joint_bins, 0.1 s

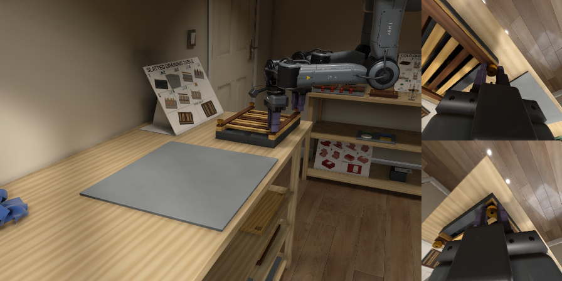R joints -4 13 -47 105 68 -96 104, 299 -116 78, 0 0 -100, -83 56 0, 24. L joints -8 -8 12 103 -65 -97 -99, 348 211 78, 0 0 -100, -50 87 0, 25. Torso joints 669. Base. Camera 138 1503 469, 31 -89 -32, -94 -33 0

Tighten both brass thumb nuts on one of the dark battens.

128 128 128 128 128 128 128 106 128 128 128 128 128 128 128 108 128 128 128 128
